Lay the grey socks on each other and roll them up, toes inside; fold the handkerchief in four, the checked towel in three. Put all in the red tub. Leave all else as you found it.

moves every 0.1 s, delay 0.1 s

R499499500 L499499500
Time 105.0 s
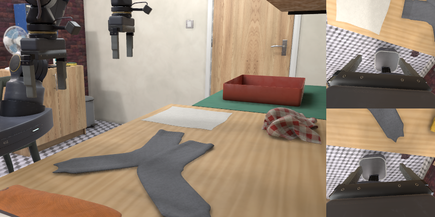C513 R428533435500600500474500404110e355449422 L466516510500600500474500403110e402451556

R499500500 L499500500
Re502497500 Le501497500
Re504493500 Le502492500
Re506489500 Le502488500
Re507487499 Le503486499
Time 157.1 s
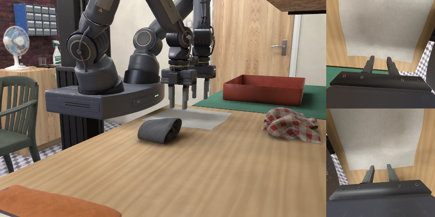C513 R513558501500600500588500453036e475437472 L536559545500600500411500545036e541444600

L499500500
hold
hold
R500500500
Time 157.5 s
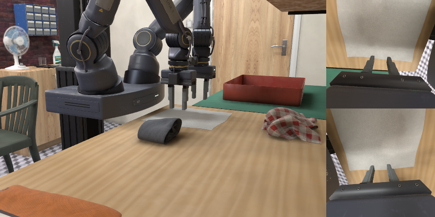C513 R512559501500600500589500454036e476437472 L536559545500600500412500547036e541444600

R500500499
hold
hold
hold
R498510497500501500500 L500510499
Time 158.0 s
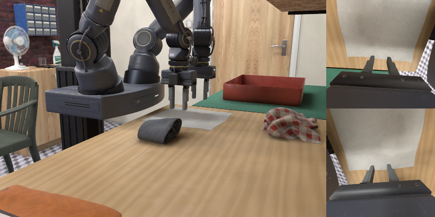C513 R513559501500600500589500454036e476438472 L536559545500600500411500546036e541444600

R498521495 L501521498500501500500
R498524496 L501524497
R499520498 L500520498
R498512500 L499511500
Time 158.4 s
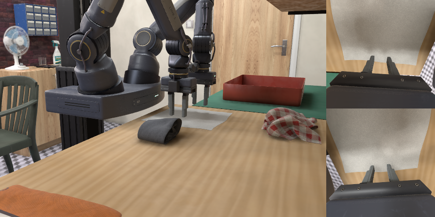C513 R512566499500600500588500453036e481441472 L536566544499600500412499547036e545448595

hold
hold
hold
hold
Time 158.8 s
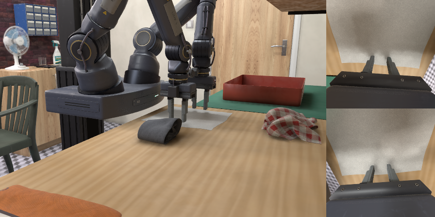C513 R512569499500600500588500453036e484442473 L536569544500600500412500547036e546450593

R500499500
hold
L499499499
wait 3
R499501500 L500501500
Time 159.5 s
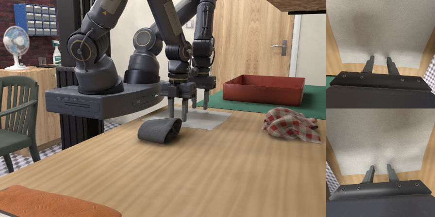C513 R512569499500600500588500453036e484442473 L536568544500600500412500547036e546450593

R499502500 L500503500
R499504500 L499504500
R499504500 L499504501
R499504501 L499504501
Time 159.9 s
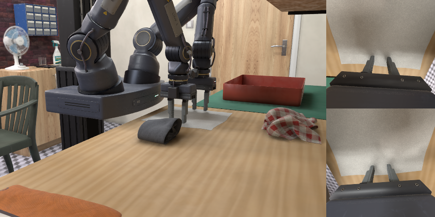C513 R512570499500600500588500453036e484443473 L536570544500600500412500547036e547450593

R500504501 L499503500
R500504500 L499504500
R499500500 L499499500
hold
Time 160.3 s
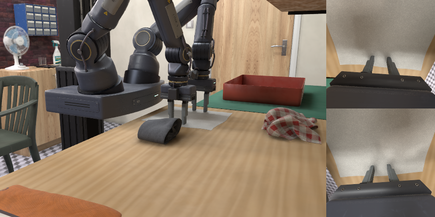C513 R512571499500600500588500453036e486443474 L536571544500600500412500547036e547451592

hold
hold
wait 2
L500501501500501499500
R499501500500501500490 L500501501500501499490
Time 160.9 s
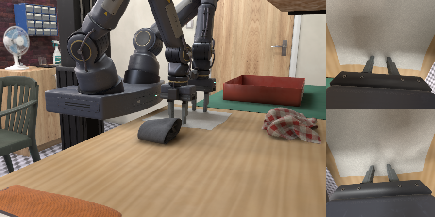C513 R512571499500600500588500453036e485443473 L536571544500600500412500547036e547451592

R499502500501501500490 L500501501500500499490
R500502500500500500490 L501501500500500500490
R500502500500500500500
R500502500500500500490 L501501500500500500490
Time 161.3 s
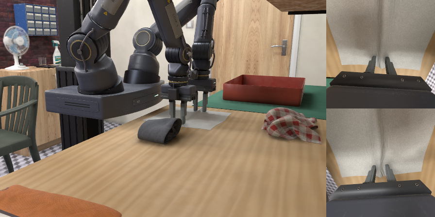C513 R512571499500600500588500452027e486443473 L537571544500600500412500548026e547451592

R501502499500500500490 L501501499500500499490
R500502499500500500491 L501501499500500499490
R500502499500500500492 L501501500500500500490
R499501500500500500495 L500501500500500500492
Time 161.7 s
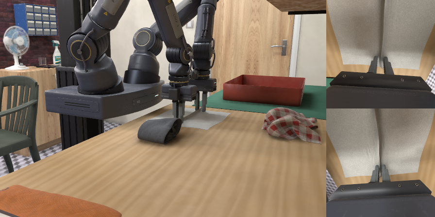C513 R513571499500600500588500452007e486444473 L537571544501600500412501548011e547451591

L500501500500500500495
L499500500
R499499500 L499499501
R500497499 L499497500
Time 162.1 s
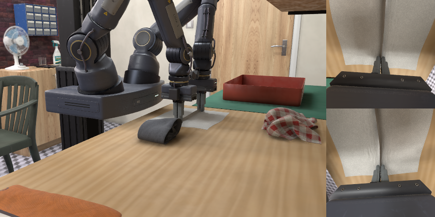C513 R513571499500600500588500452002e486444473 L537571544500600500412500548002e547451591

R500494499 L500494500
R500492500 L500491500
R499494501
L499497501
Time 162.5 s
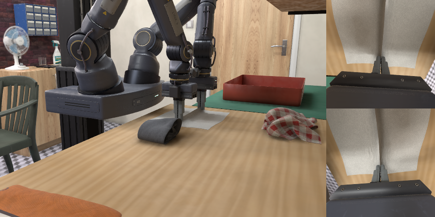C513 R513569499500600500588500452002e484443472 L537568544500600500412500548002e546450593

hold
hold
R496482501 L496482501
R493463503 L493464503
R492454504 L492454504
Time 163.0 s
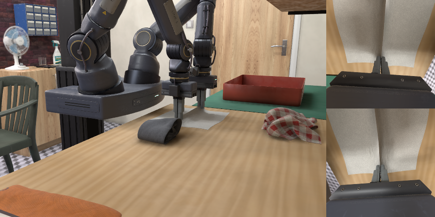C513 R513566499500600500588500452002e481441472 L537566544500600500412500548002e545448595

R493456503 L493455504
R495456502 L495456503
R498459501501500501500 L498460501
R506483497502500504500 L506483497502500503500
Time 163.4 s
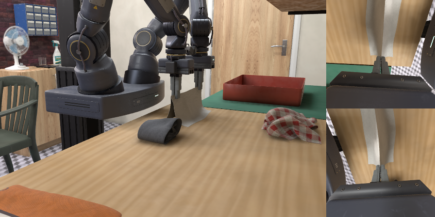C513 R510547500500600500588500452002e463432471 L534547545501600500412501548002e533438605

R516508491504500507500 L517507491503500507500
R525524487505500510500 L525524487505500511500
R527527486506500512500 L527526486507500512500e544539478
R527527486507500513500 L527526486507500513500e542543476
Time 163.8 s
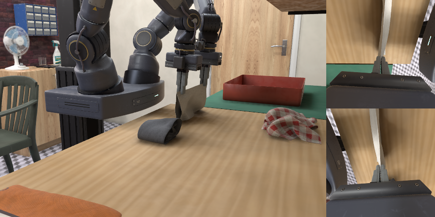C513 R516546497491599505587510453002e469436468 L540546542492600504413491548002e539442603

R527526486507500513500 L527526486507500513500
R526525486507500513500 L527525486507500513500
R525523486507500513500 L525523486507500513500
R524520487506500512500 L523520487507500513500
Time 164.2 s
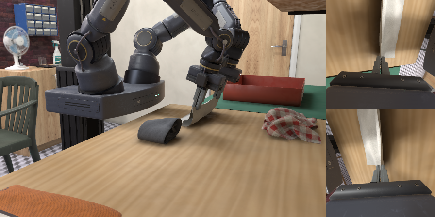C513 R528558491472595516583532455002e487453461 L552557536472595515417469546002e554460592

R523518488506500512500 L522518488507500512500
R522516489506500512500 L522516488506500512500
R519514489506500512520 L521514490506500511520
R511507494504500507500 L511507494504500507500
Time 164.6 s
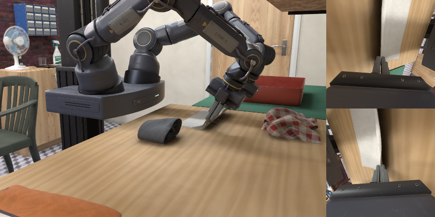C513 R538566485455586525576551459002e500471460 L562565530455586524425449541002e561478580

R502499499 L502499499
R497494502 L497495502
hold
hold
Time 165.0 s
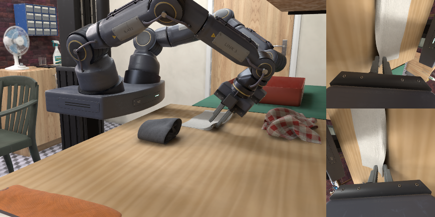C513 R540567484450582528572557461022e503477460 L564567529450582528428443539017e561483575

R500500500 L500499500
hold
hold
R507487495 L508487496
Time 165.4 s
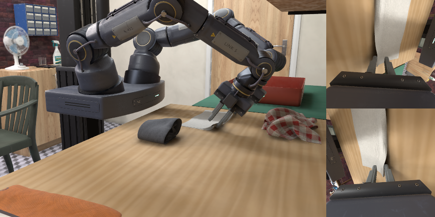C513 R540567484450582528572557461022e503477460 L564567529450582528428443539022e561483575

R511475491499502500500 L511475493501498499500
R494468494495507499500 L491468497502492495500
R467468500490512498514 L464468506504486490505
R451469500487517497500 L449469510506480486500e482446528
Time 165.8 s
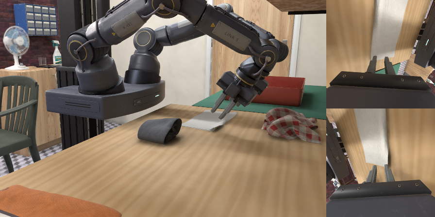C513 R540557481452584527570555454022e501472461 L564557527452584526423446533022e560478575

R452474496485521496540 L450474507507476485521e478451521
R466483486485524496540 L467483496506473484500e479463508
R479490478484526495540 L483490487506470483532
R485496474485527494540 L495496481505469484500
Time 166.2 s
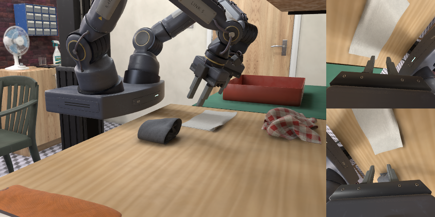C513 R523548478465591521553538424043e482450460 L547548529465592518407464498040e551457584

R484499475486527494540 L499499479504468484509
R478499477487528493540 L499500479502467485500
R472499481488528492529 L498500480501468485500
R466499484488528492500 L495505482500468486500
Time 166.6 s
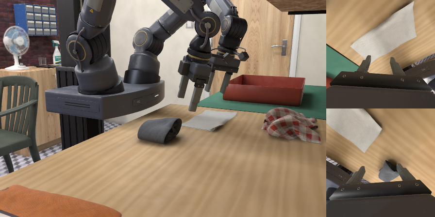C513 R515547468481597513521517404101e469440462 L546547520479597510412486454056e544449579

R464500485489529492500 L491512484499467486500
R465499485491528491500 L486524487497467487500
R467499486493526491500 L483530490496469488500
R478499492496517494500 L487522494497480493500
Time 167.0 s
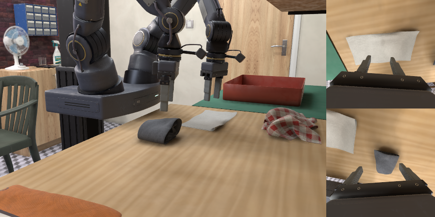C513 R500547462497600503481502402108e453431467 L542555513496600502442499419056e536444572

hold
hold
R500500501 L500499502500500500500
hold
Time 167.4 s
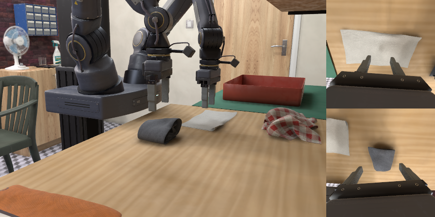C513 R497548460500600501471501404108e447429469 L540559512500600500452500412056e533444566

L499499501
hold
hold
R500499501499500500500
hold
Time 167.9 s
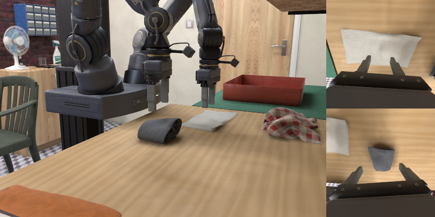C513 R497548460500600501471501404108e447429469 L540559512500600500452500412056e533443566

hold
hold
R501516500500501500500 L503512500
R503533499500502500500 L505523499
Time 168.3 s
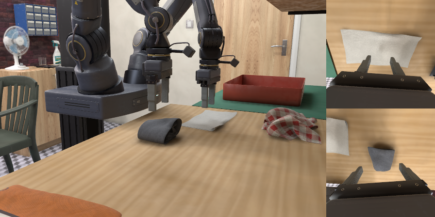C513 R497548460500600500471500404108e447429469 L540559512500600500452500412056e533443566

R503537499 L505523499
R501531500 L502515500
R498527501 L499511501
R499523502 L499510501
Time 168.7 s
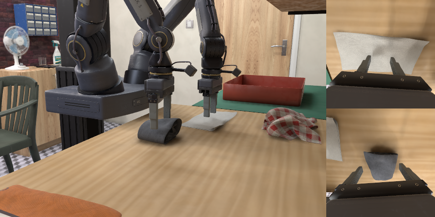C513 R498561460500600500469500405108e460434464 L541567511500600500452500412056e535448562

R500518501 L499510501
R500511501500500500478 L500509501500500500486
R499504501 L500505502
R499501501500501500460 L500504502500500500490
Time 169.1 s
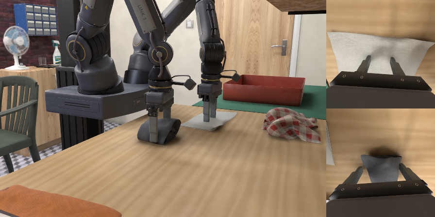C513 R498569460500600500469500405108e467439462 L541571512500600500452500412056e536450559

R500500501500500499464 L500504503500500500490
R500500501500500499460 L500504504500500500490
R500499501500500500490 L501504504e504504501
R500499501500500500490 L501504504e504504501
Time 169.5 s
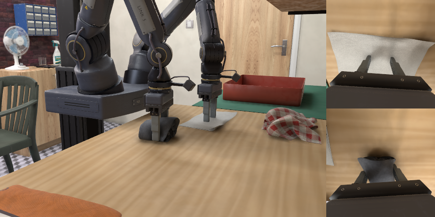C513 R498570460501600500469501405057e467439462 L541571512500600500452500412056e536450560

R500499501500500500490 L501504505e503503501
R500499501500500500490 L500504504500500500490e502503499
R500498501500500500490 L500504503500500500490
R500499501500500500490 L499503502500500500490
